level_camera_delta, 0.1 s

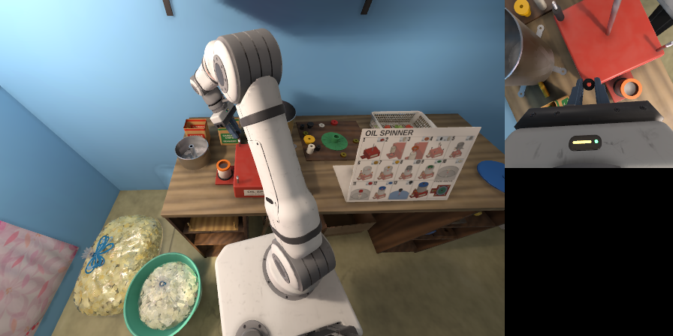R -65 515 570, 45 88 -16, -34 0 -94, 21. Base. Camera 689, 0 80 60, 100 0 0

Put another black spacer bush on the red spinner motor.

R507504498500500501494
